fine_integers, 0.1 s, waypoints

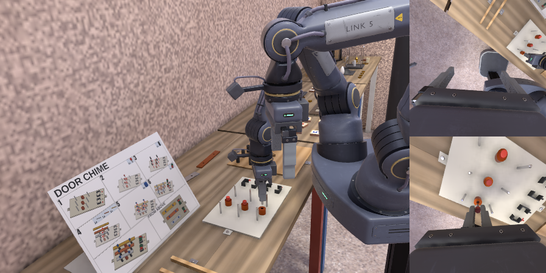R 352 -11 68, 0 0 -100, 1 -100 0, 12. L 350 304 358, 0 0 -100, 0 -100 0, 110. Base. Camera 464 883 651, 5 -92 -38, -100 -2 -9
35156,-1082,6824,-31400,-140,48,1249,34995,30373,35836,31411,2,-24,11000,0,0,0

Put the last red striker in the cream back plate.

35179,-1136,6666,-31415,-4,12,49,34956,30306,35819,31417,2,-10,11000,-2,24,9
